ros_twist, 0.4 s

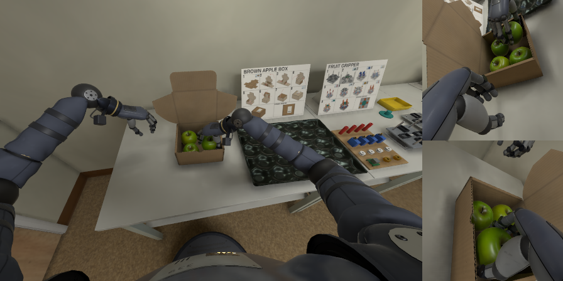R 532 -45 93, 4 7 -100, 47 88 8, 71, tips 16 5 125, 21 92 128, 4 91 126, -12 90 122, -28 91 108. L 573 220 170, 0 0 -100, -34 94 0, 30, tips 15 -24 125, 21 -69 125, 4 -70 125, -13 -71 122, -28 -72 109. Camera 127 -9 608, 64 -7 -77, -12 -99 0

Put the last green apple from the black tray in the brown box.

right_twist: {linear: {x: 0.000, y: 0.000, z: -0.080}, angular: {x: 0.00, y: 0.00, z: 0.00}}
right_gripper: {position: 0.056}
right_thumb: {thumb_x: -0.004, thumb_y: -0.006, thumb_z: 0.001}
right_index: {index_x: -0.001, index_y: 0.002, index_z: -0.001}
right_middle: {middle_x: -0.001, middle_y: 0.004, middle_z: 0.000}
right_ring: {ring_x: 0.000, ring_y: 0.000, ring_z: 0.000}
right_little: {little_x: 0.000, little_y: 0.000, little_z: 0.000}
left_twist: {linear: {x: 0.000, y: 0.000, z: 0.000}, angular: {x: 0.00, y: 0.00, z: 0.00}}
left_gripper: {position: 0.030}
left_thumb: {thumb_x: 0.000, thumb_y: 0.000, thumb_z: 0.000}
left_index: {index_x: 0.000, index_y: 0.000, index_z: 0.000}
left_middle: {middle_x: 0.000, middle_y: 0.000, middle_z: 0.000}
left_ring: {ring_x: 0.000, ring_y: 0.000, ring_z: 0.000}
left_little: {little_x: 0.000, little_y: 0.000, little_z: 0.000}
